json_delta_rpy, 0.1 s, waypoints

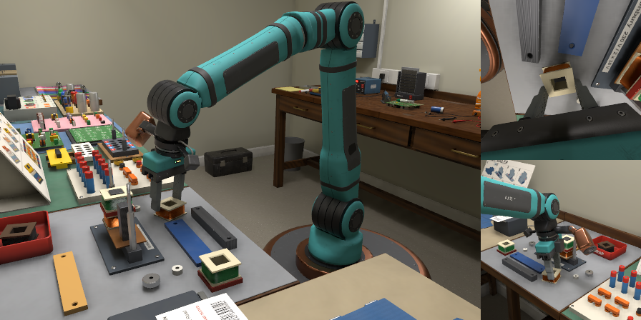R 677 -80 31, 2 -17 -98, 99 11 0, 51. Base. Camera 1139 605 390, -68 -67 -31, -70 71 1

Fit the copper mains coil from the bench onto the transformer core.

{"arm": {"position": {"x": 9.3, "y": 4.7, "z": 72.3}, "rotation": {"roll": 0.0, "pitch": 0.2, "yaw": -5.5}, "grip": 0.43}, "base": {"forward": -0.4, "left": 0.0, "turn_left": 0.0}}
